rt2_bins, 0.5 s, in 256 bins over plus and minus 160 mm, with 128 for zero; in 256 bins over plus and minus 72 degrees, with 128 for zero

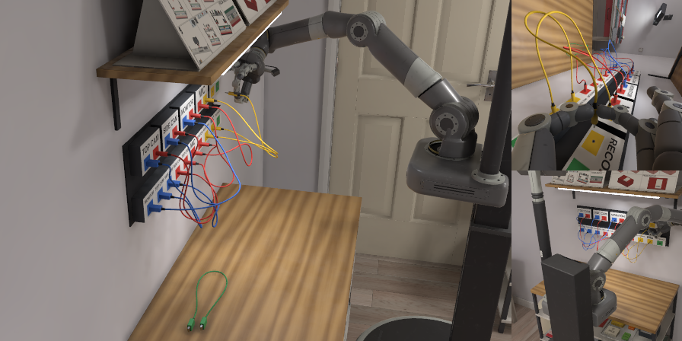R 744 74 1224, 3 89 -45, -7 45 89, 3, tips 0 -17 156, 30 94 176, 0 9 159, -30 106 172. Base. Camera -7 1846 1852, 32 -85 -42, -93 -36 1

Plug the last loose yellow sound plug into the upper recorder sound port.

0 154 133 128 129 129 127 255 128 128 128 128 128 128 128 128 128 128 128 128 128 128 128
